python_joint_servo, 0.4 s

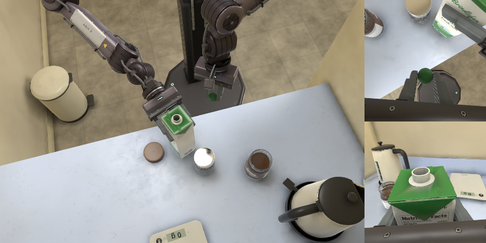R joints 11 63 -38 111 5 -14 -121, 604 -227 201, 90 36 -26, 37 -93 0, 66. L joints 99 -3 -101 72 -74 5 131, 520 -106 206, 15 -10 -98, -58 -81 0, 26. Torso joints 884. Camera 939 -244 1001, -41 3 -91, 24 97 -7
right.servo_j([0.199, 1.106, -0.657, 1.936, 0.081, -0.238, -2.118])
right.gripper.move(0.066)
left.servo_j([1.735, -0.049, -1.754, 1.264, -1.299, 0.091, 2.280])
left.gripper.move(0.026)
torso.move(0.884)

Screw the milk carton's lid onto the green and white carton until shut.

right.servo_j([0.229, 1.066, -0.724, 2.001, -0.007, -0.155, -2.193])
right.gripper.move(0.063)
left.servo_j([2.012, -0.054, -1.871, 1.309, -1.233, 0.379, 2.361])
left.gripper.move(0.021)
